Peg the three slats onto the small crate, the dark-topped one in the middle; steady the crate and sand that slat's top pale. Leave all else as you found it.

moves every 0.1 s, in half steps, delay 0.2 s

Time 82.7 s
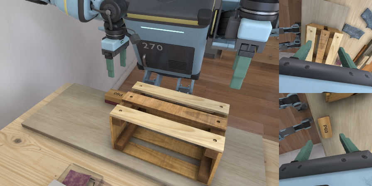C536 R483594416500600500460500409079e411530445 L557560347500600500460501408078e623532376

hold
hold
hold
hold
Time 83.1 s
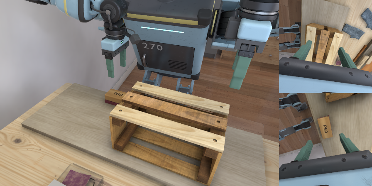C536 R483594416500600500460500409079e411530445 L557560347500600500460500408078e623532376

hold
hold
hold
hold
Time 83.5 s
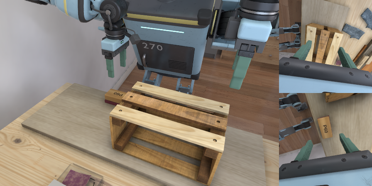C536 R483594416500600500460500409079e411530445 L557560347500600500460500408078e623532376

done
